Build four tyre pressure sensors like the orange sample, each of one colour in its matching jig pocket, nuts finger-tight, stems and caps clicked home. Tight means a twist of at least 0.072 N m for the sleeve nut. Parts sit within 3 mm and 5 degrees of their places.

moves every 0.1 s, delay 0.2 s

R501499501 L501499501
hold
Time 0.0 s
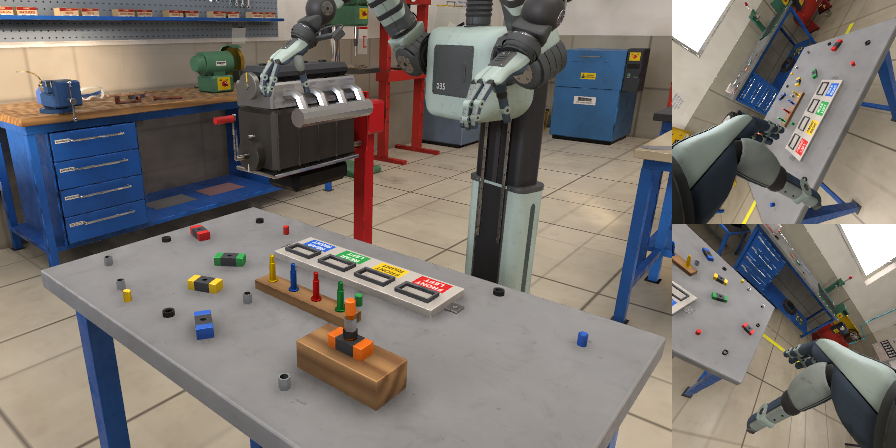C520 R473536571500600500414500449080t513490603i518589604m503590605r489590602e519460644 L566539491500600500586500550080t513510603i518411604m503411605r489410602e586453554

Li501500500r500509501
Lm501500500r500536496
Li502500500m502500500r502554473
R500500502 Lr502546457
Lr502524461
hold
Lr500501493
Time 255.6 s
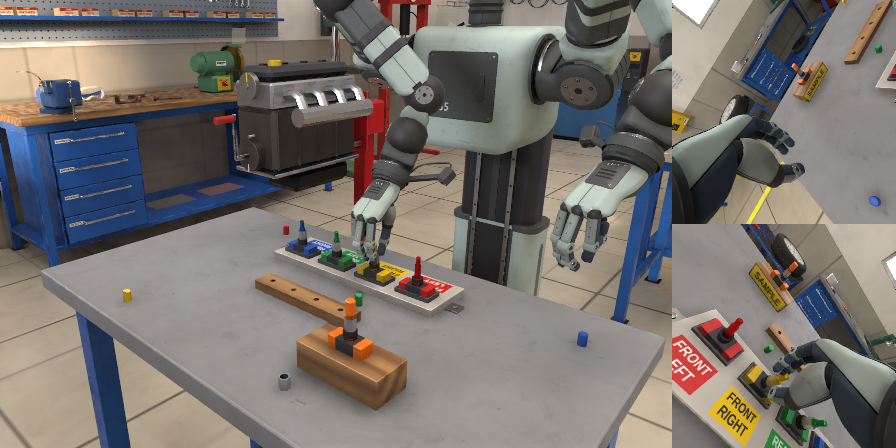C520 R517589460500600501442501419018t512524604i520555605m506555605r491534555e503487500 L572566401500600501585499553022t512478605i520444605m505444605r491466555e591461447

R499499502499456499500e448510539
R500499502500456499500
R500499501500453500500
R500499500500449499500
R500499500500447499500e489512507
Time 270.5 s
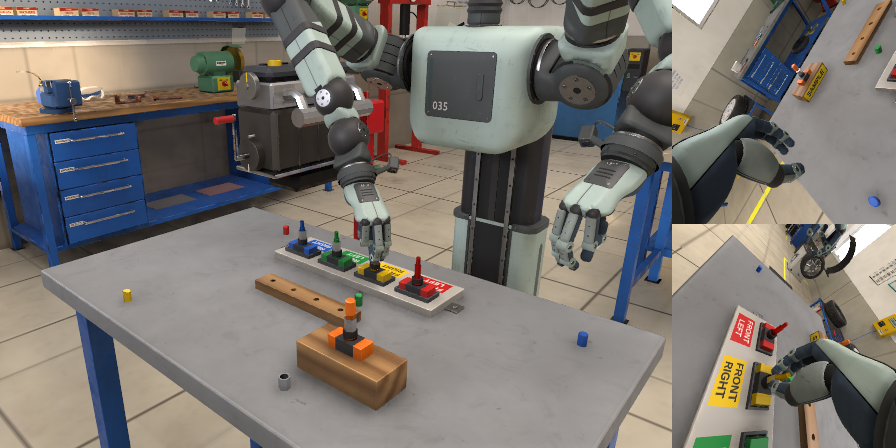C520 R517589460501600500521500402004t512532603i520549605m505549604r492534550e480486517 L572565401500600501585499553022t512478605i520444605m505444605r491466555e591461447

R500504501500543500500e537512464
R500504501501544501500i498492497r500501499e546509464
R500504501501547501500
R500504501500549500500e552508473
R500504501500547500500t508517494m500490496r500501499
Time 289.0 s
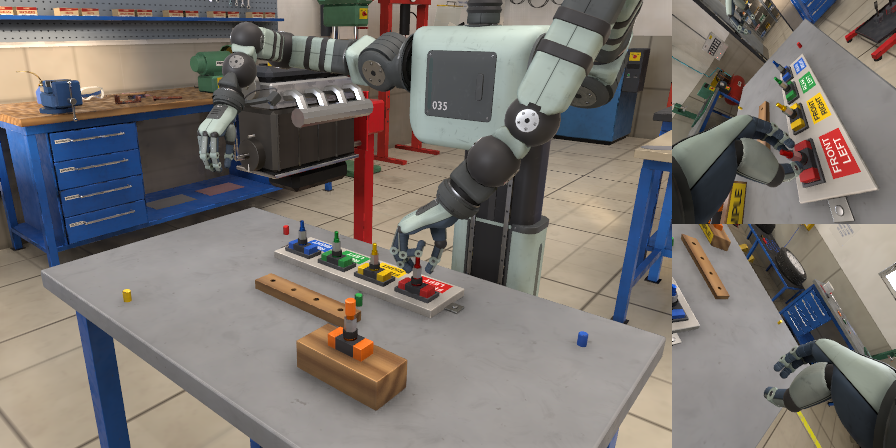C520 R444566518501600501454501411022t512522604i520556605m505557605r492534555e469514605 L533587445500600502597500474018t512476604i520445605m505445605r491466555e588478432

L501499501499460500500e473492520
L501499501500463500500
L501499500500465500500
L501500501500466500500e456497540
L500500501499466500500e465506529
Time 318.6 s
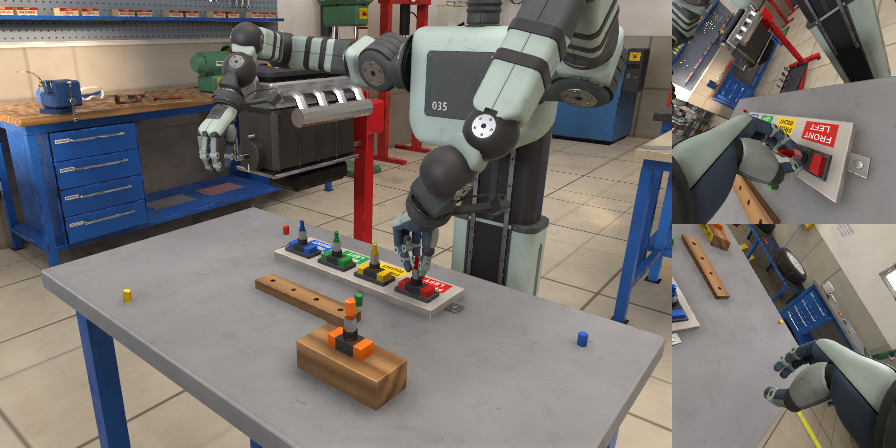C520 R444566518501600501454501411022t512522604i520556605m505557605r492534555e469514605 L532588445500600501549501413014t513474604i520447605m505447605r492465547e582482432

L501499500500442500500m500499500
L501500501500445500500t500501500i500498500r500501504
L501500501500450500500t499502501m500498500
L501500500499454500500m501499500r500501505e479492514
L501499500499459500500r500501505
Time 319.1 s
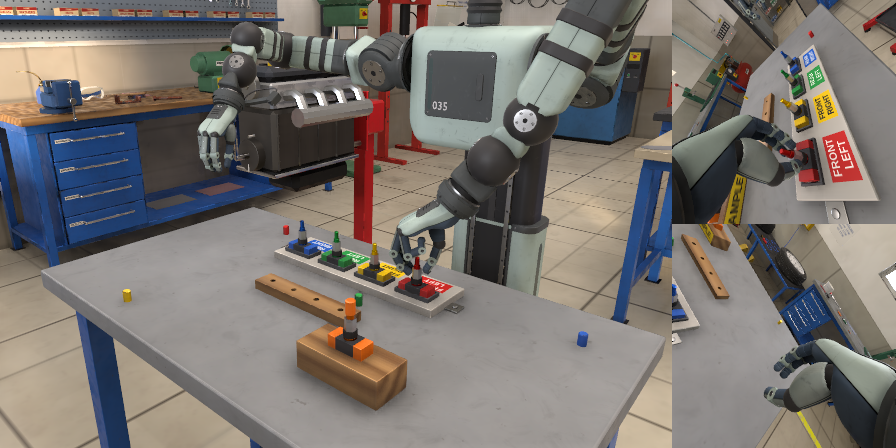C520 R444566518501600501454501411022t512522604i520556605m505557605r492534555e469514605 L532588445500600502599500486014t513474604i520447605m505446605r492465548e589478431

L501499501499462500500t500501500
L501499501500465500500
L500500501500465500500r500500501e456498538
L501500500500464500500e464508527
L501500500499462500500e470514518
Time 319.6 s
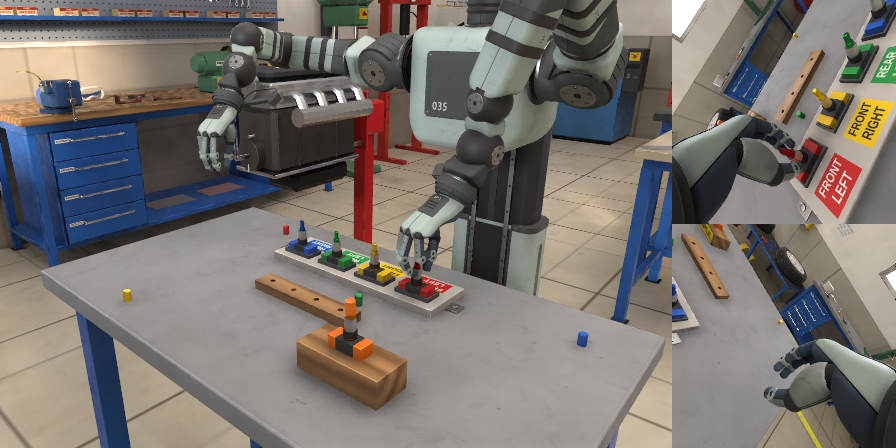C520 R444566518501600501454501411022t512522604i520556605m505557605r492534555e469514605 L533588445500600501584499555018t513476604i520445605m506445605r492466555e572473445

L501500500499459500500e473516516
L501500500499451500500
L501500500500445500500
L500500502500442500500
L500499501500443500500
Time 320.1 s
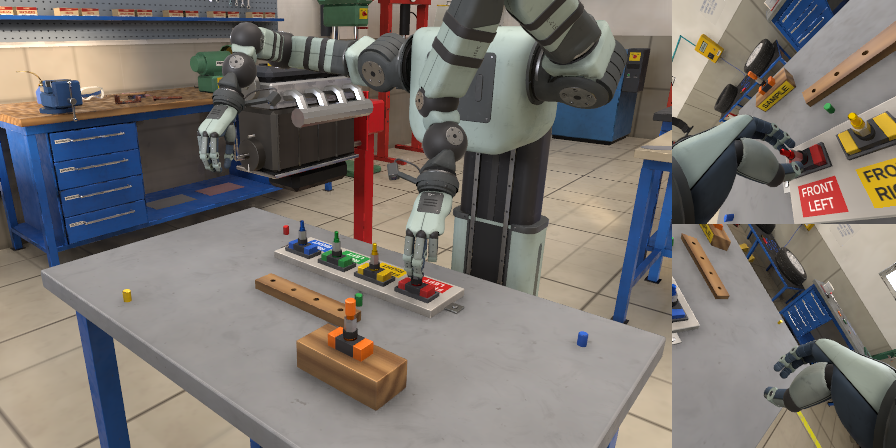C520 R444566518501600501454501411022t512522604i520556605m505557605r492534555e469513605 L532588445500600501527499596018t513476604i520445605m506445605r492466555e556478457

L501499500500448500500e489519498
L501500500500459500500
L502500500500477500500
L502500500
hold
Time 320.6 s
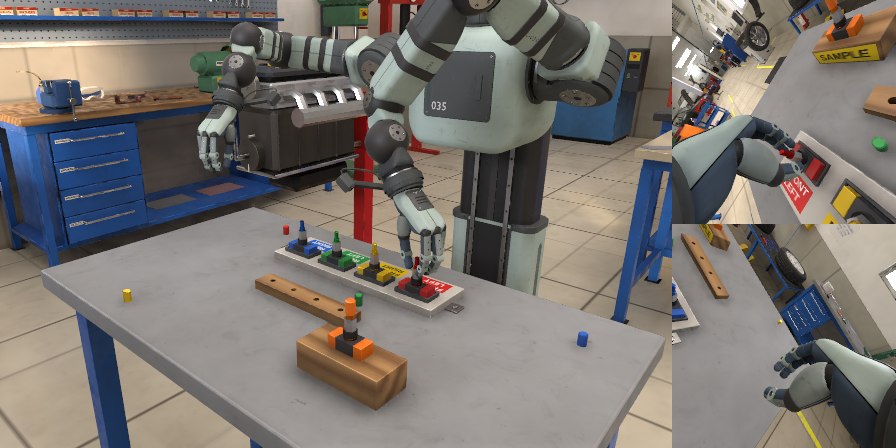C520 R444566518501600501454501411022t512522604i520556605m505557605r492534555e469513605 L532588446499600501439499579018t513476604i520445605m506445605r492466555e550486459

hold
L502499501500505499500t500498500i500503500m500502500
L502499501500508499500t500495500i500505500m500505500
L501499500500507500500i500505500
L501499500500503500500t500496500i500505500m500505500
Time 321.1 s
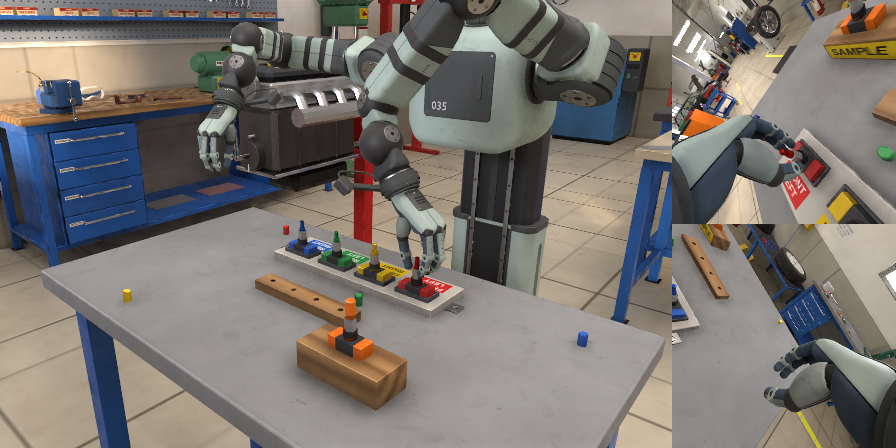C520 R444566518501600500454501411022t512522604i520556605m505557605r492534555e469513605 L532588446500600501436499577018t513476604i520446605m506445605r492466555e549487460

Lt500499500i499501500m499500500
Lt500494498i499504499m500502499r500500499
Lt501491497i499505498m500503498r500500497
L502500500t501492497
L502501500500503500500t501491497i499507497m500505498
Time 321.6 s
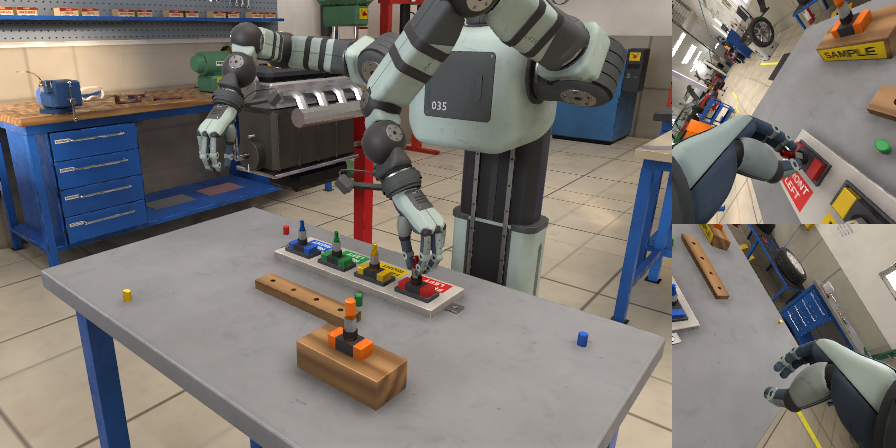C520 R444566518501600501454501411022t512522604i520556605m505557605r492534555e469513605 L532588446500600501441500580009t513471604i520450606m505450605r492466555e549486460

L502503500500506500500t501489496i498508497m499505498r500500498
L501503500500511501500t501487496m499506498r500500498
L501503501501518501500i498508498r500500498
L502504500501530500500t502485494i498509497m500507497r500500498
L502504500501541500500t502483493i498511496r500500498e507492496
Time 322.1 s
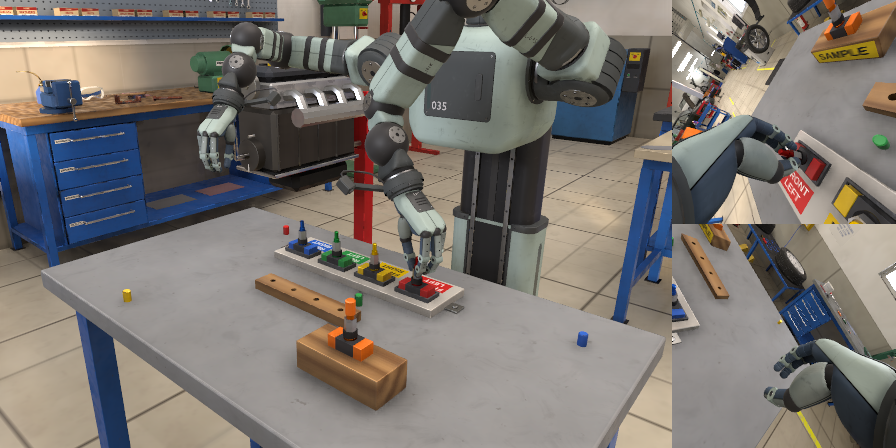C520 R444566518501600500454501411022t512522604i520556605m505557605r492534555e469513605 L532589446500600500450500587005t513470604i520451605m505452604r492466551e550485461

L502504500501546500500t502482493m500508497r500499498e511496484
L502504500501548501500t501483493r500499498e515498478
L502504500501548501500e519497475
L501504500501547500500e527497468
L501504500501543500500e532496466
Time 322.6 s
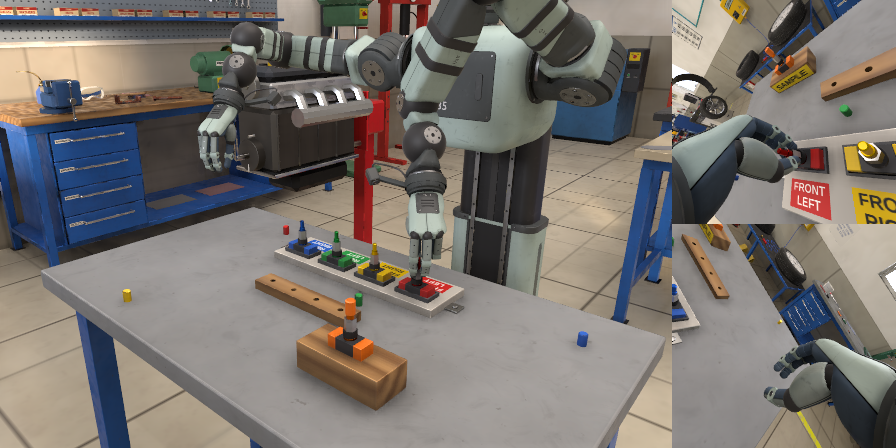C520 R444566518501600500454501411022t512522604i520556605m505557605r492534555e469513605 L532589446500600501514499599004t514469603i520452605m504453604r492466548e554482456

L501504500501539500500t499483493m501505497r500499499e535494471
L501504500501537500500e536493475
L501503501501536500500e537496476
L501503501501533501500t495483493m500503499r500499500e531500479
L501502501501520501500
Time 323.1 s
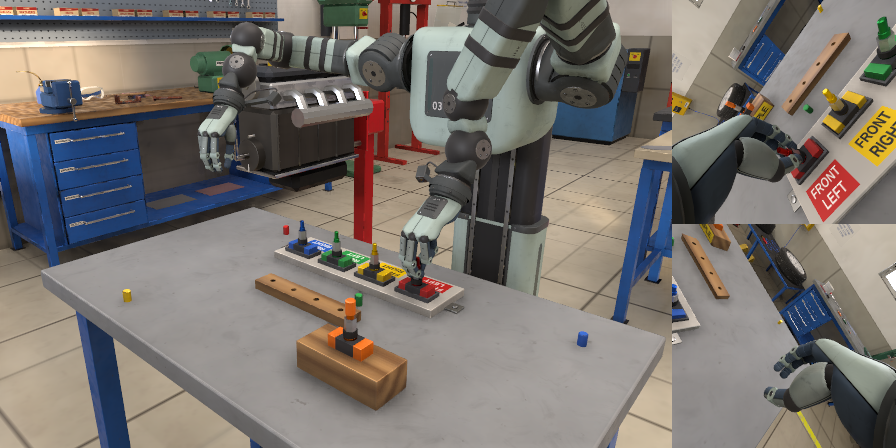C520 R444566518501600500454501411022t512522604i520556605m505557605r492534555e469513605 L533589445501600501581499559003t517469603i520451605m505455603r492464547e575477440

L500502501500508501500
Lt494483493i497512495m500502499
hold
Lt495488495i498508497
L501502500t499497499i500503499m500501500
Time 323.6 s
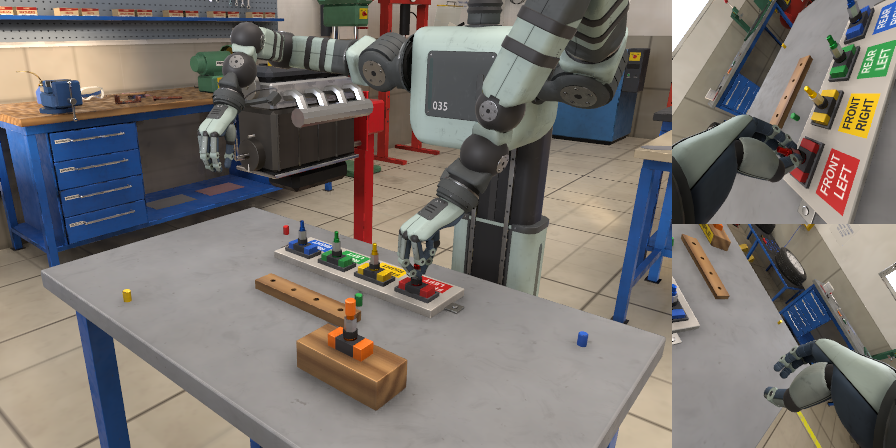C520 R444566518501600500454501411022t512522604i520556605m505557605r492534555e469514605 L533589445500600500592500538003t517469603i520451605m504455603r492464547e580477437

L501501500t501500500i501500500m500499500
L501499501t500501500i500499500
L501498501i500499500m500498500
L501496501t499501500i500499500
L501495500t499503500i500497500m500495501
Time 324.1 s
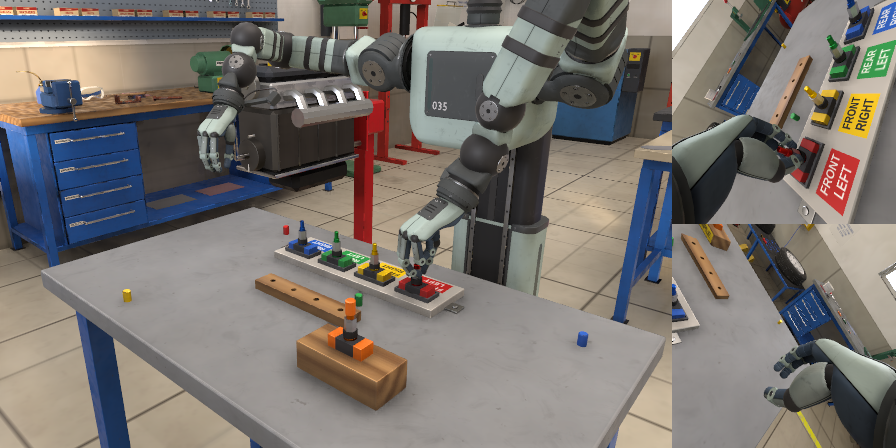C520 R444566518501600501454501411022t512522604i520556605m505557605r492534555e469513605 L533589445500600501592499538005t518470604i521449606m504455603r492464547e580476437

Lt498507500i499494499m501490501r500501503
Lt497507500i499494499m501488502r500502505
Lt497505501i499497500m501493502r500502506
Lr500501505
L502498500t498503500i500498500m500498500r500501504
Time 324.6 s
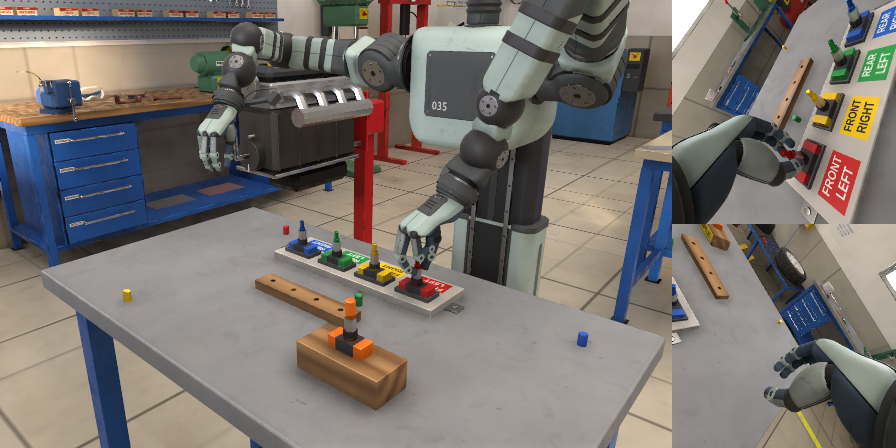C520 R444566518501600500454501411022t512522604i520556605m505557605r492534555e469514605 L532588445500600501592500538021t515477604i520443605m505444604r492465550e581475437

L502490500t499502500i500498500m500498500
L504481498t499502500
L511474494500501500500
L521474488
L534485480501502500500
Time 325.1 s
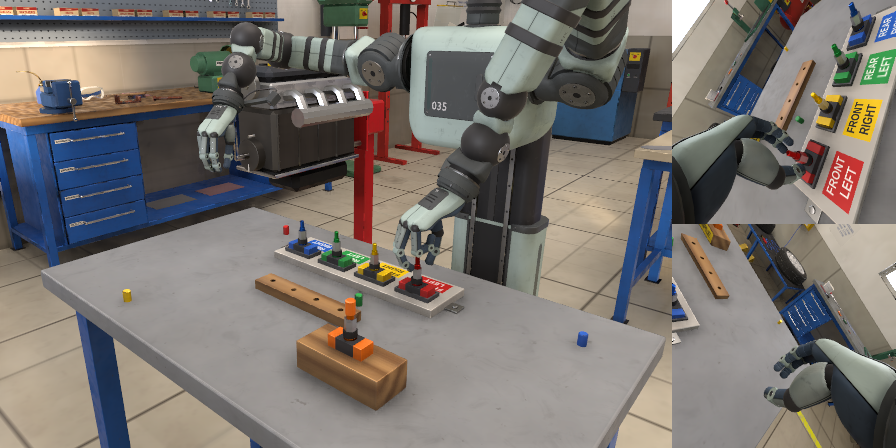C520 R444566518501600501454501411022t512522604i520556605m505557605r492534555e469514605 L533584445500600501592500538026t513480604i520441605m505441605r492467555e583472439

L544498473501502500500
L549507471500502501500
L549509471500502501500
L549510472500503500500
L548509472500503500500
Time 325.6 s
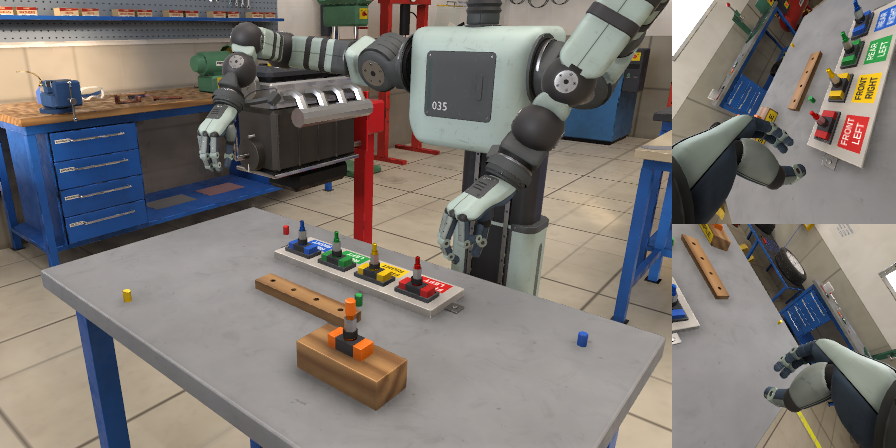C520 R444566518501600500454501411022t512522604i520556605m505557605r492534555e469513605 L550578434500600501593500536027t513481605i520441605m505441605r492467555e612471434

L548509472500503500500
L547511473e520502507
L545517474499502499500e498499500
L538521477499502499500e487504492
L523523485e492513488
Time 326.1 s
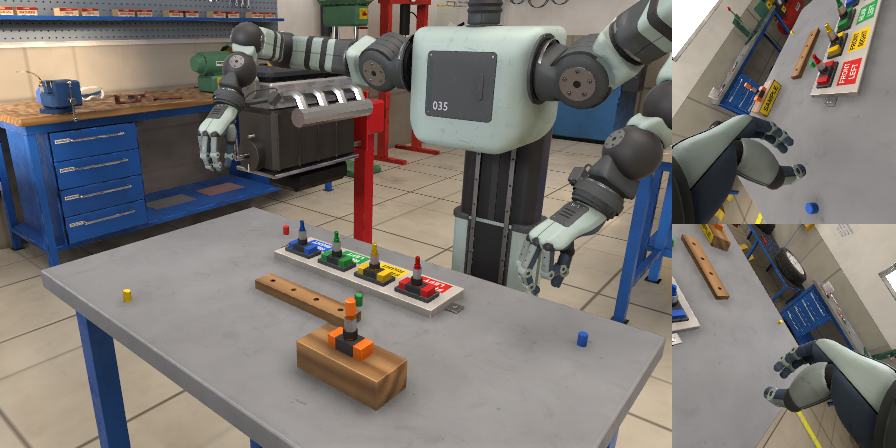C520 R444566518501600500454501411022t512522604i520556605m505557605r492534555e469514605 L574584420499600502595501531027t513481605i520441605m505441605r492467555e637478436

L510520494
L503512500
hold
hold
L500499501
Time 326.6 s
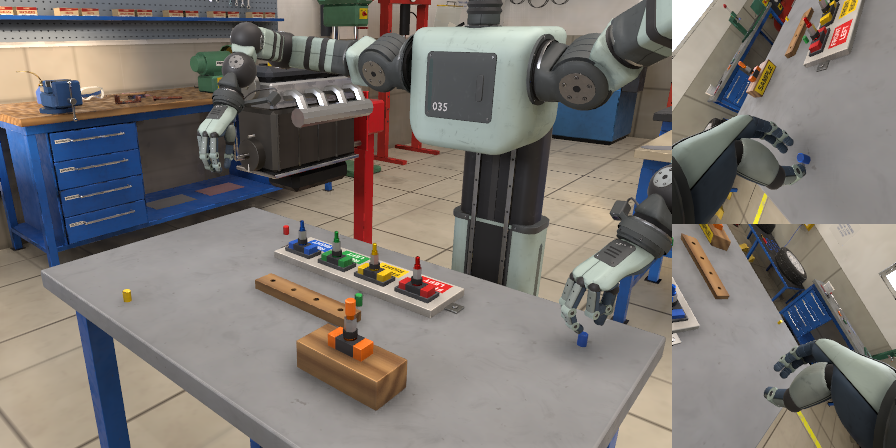C520 R444566518501600501454501411022t512522604i520556605m505557605r492534555e469514605 L585594413500600501595500530027t513481605i520441605m505441605r492467555e634482431

hold
hold
L500499500
hold
hold
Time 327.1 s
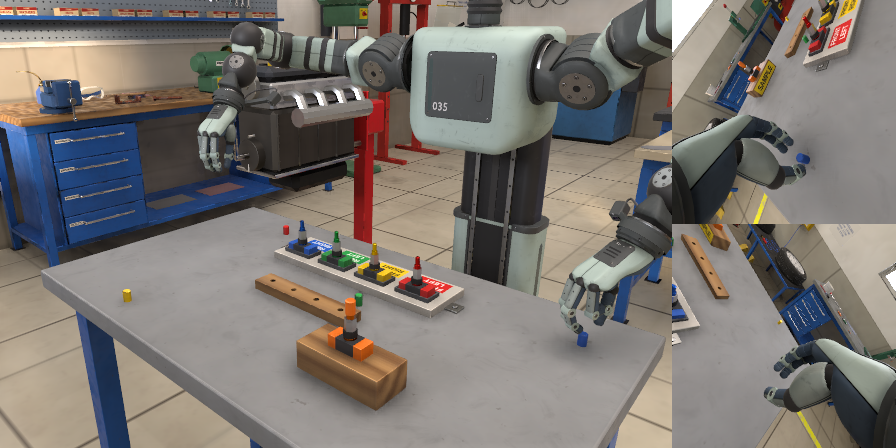C520 R444566518501600501454501411022t512522604i520556605m505557605r492534555e469514605 L585594413500600501595500530027t513481605i520441605m505441605r492467555e634482431

L501501501t500499500
L501506501499500500500t500496500i500504500m500504500
L501511501t500492500i500507500m500507500
L501511501t500492500i500510500m500510500
L501509501t500496500i500505500m500505500
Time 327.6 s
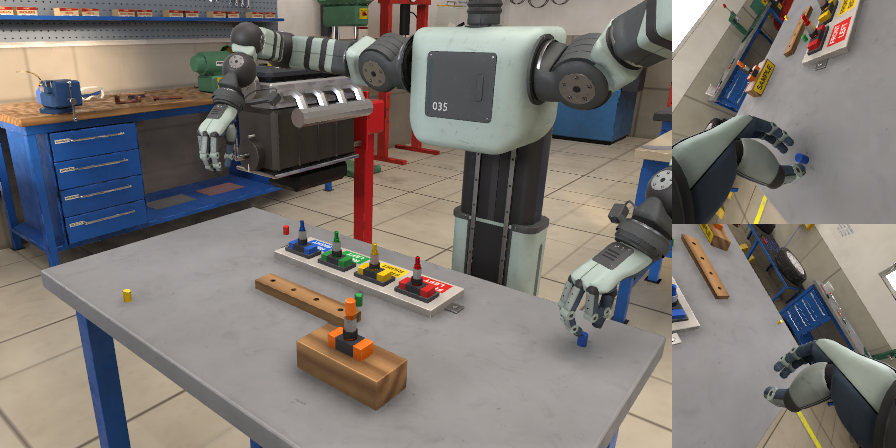C520 R444566518501600501454501411022t512522604i520556605m505557605r492534555e469514605 L584596413500600500595500530021t513477605i520444605m505444605r492467555e635484430

L500505501t500496500i500505500m500505500
Lt500498499i500501499m500501499
Lt500493498i500503499m500503499r500499499
L501499501t499498500i500502500m500501500r500500501
Lt500498500i500502500m500502500r500499500
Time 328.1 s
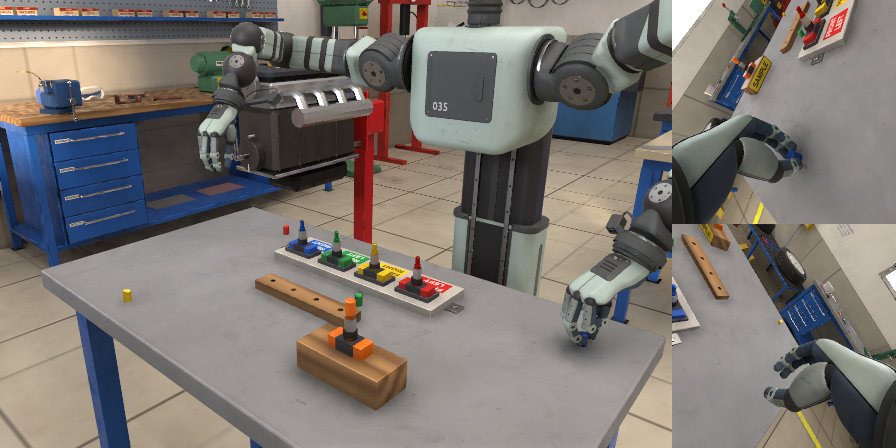C520 R444566518501600501454501411022t512522604i520556605m505557605r492534555e469514605 L584598413500600500595500530008t513471604i520450605m505451605r492466555e635487429

L501498501t500494498i499504499m500504498r500500499
L501492501t501489496i499505498m500506497r500500497
L500483502
L495474505i499505498r500500498
L489469509500501500500i499506498r500500498
